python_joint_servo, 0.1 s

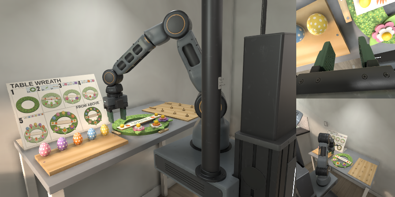R joints -34 15 113 -1 52 39, 393 226 83, 0 -1 -100, -7 -100 1, 49. Torso joints 454. Base. Camera -385 625 347, 78 -58 -21, -61 -79 -6
arm.servo_j([-0.600, 0.267, 1.975, -0.010, 0.905, 0.672])
arm.gripper.move(0.049)
torso.move(0.454)
base.move(0.000, 0.000, 0.000)

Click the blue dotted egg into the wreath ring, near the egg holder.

arm.servo_j([-0.674, 0.388, 1.803, -0.001, 0.952, 0.734])
